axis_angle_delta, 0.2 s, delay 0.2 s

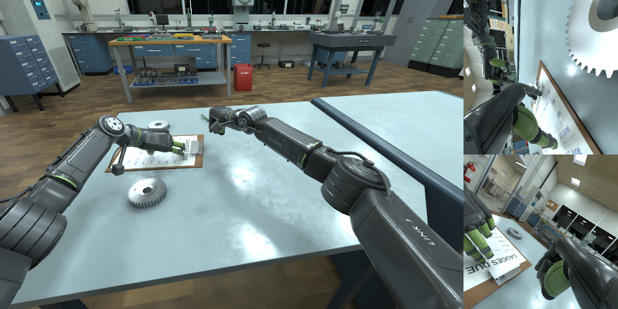R 782 -56 84, 47 28 -84, 77 34 54, 0, tips 21 44 81, 17 48 124, 6 43 75, -10 40 66, -22 39 60. L 755 111 24, 68 -5 -73, 8 100 0, 93, tips 15 7 124, 24 -101 125, 6 -101 125, -10 -40 66, -21 -39 60. Camera 111 -15 431, 82 -14 -56, -17 -99 0

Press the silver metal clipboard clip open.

right position: 0.0 0.0 0.0; gripper: 0.0; thumb: 0.0 0.0 0.0; index: 0.0 0.0 0.1; middle: -0.1 0.0 0.1; ring: 0.0 0.0 0.0; little: 0.0 0.0 0.0
left position: 0.7 0.3 1.8; rotation: -0.74 0.09 0.66 6.5; gripper: 9.3; thumb: 0.0 0.1 0.0; index: 0.0 0.0 0.0; middle: 0.0 0.0 0.0; ring: 0.0 0.0 0.0; little: 0.0 0.0 -0.1
